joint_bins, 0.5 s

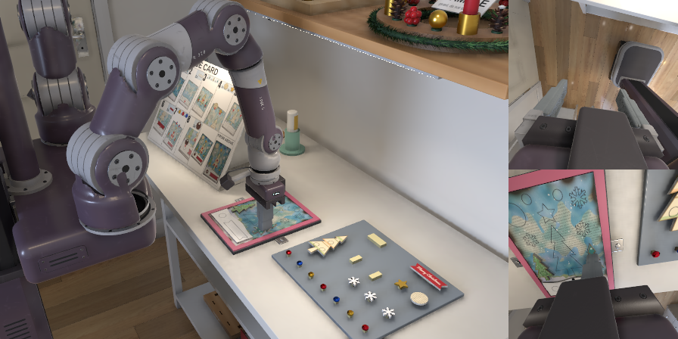R joints -14 34 30 100 1 15 13, 402 -105 805, 0 0 -100, 0 -100 0, 0. L joints 79 8 30 124 0 18 -80, 109 448 901, 0 -1 -100, 0 -100 1, 94. Torso joints 689. Base. Camera -91 -960 1495, 42 77 -48, 87 -49 -3

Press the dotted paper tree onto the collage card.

140 119 123 130 127 140 117 1 128 128 128 128 128 128 128 255 128 128 128 128
